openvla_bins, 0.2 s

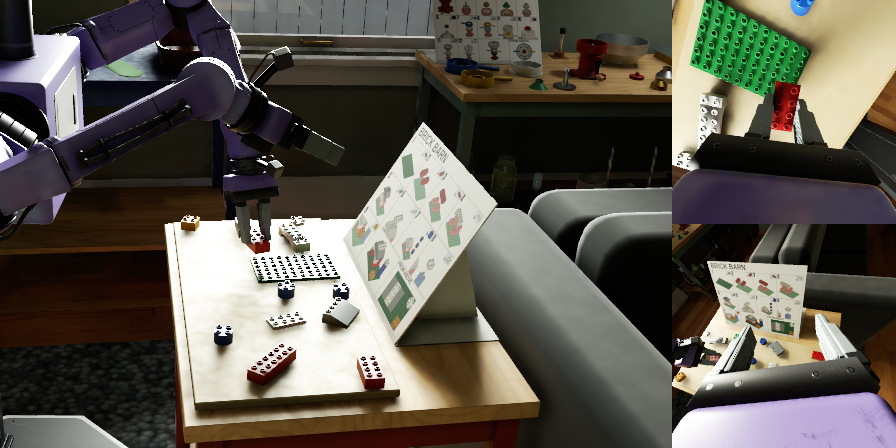R -29 -118 1383, 70 31 64, 55 35 -76, 84. L -156 23 1799, 9 99 14, -88 14 -46, 30. Base. Camera 837, 7 -91 -41

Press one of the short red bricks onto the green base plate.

138 165 137 116 131 150 228 158 137 122 126 150 137 48 128 128 128
